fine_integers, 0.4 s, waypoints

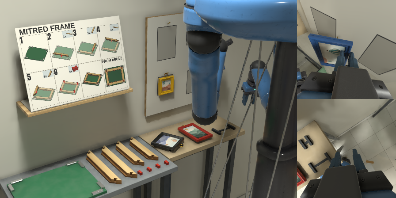R 397 -405 129, 30 -18 -94, -37 -93 6, 36. L 510 -186 387, 80 -42 -43, 48 0 88, 15. Camera -835 1064 946, 75 -52 -40, -56 -83 1
39671,-40512,12924,29275,-5480,4970,3581,50983,-18565,38734,16294,12581,5440,1512

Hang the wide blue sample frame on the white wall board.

39664,-40498,12933,29273,-5480,4973,3581,51650,-17371,47992,14831,10460,7452,0
